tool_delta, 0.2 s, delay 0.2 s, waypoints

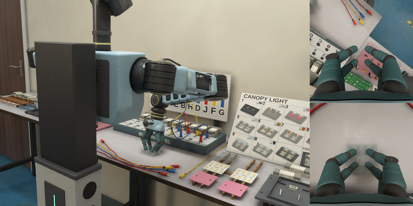R 1 481 1212, -15 97 -20, -81 0 58, 20, tips 19 -18 131, 19 18 131, -19 17 131, -19 -16 131. L -284 269 1451, 0 98 -21, -100 0 1, 16, tips 19 16 131, 19 -16 131, -19 -16 131, -19 16 131. Base. Camera 504, 1 22 98, 100 -3 0

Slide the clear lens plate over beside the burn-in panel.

R454499493501500500501i500500500m500505502r500493502 L499499500500499500499t500500500i500500500m500499500r500500500 B500501500
